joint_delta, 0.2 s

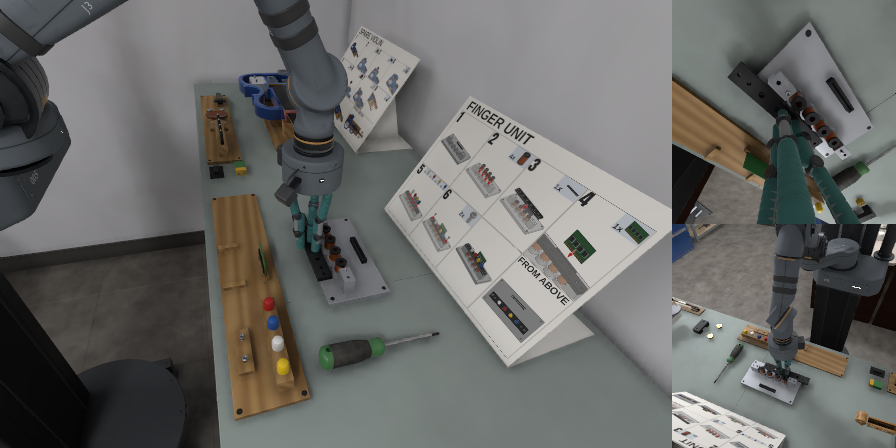R joints 38 -46 46 107 -8 31 -92, 548 -49 33, 0 0 -100, 100 2 0, 18. Torso joints 820. Base. Camera 405 -547 493, 29 73 -62, 95 -30 8

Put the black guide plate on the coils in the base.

R487496507497500501515501 B500500500
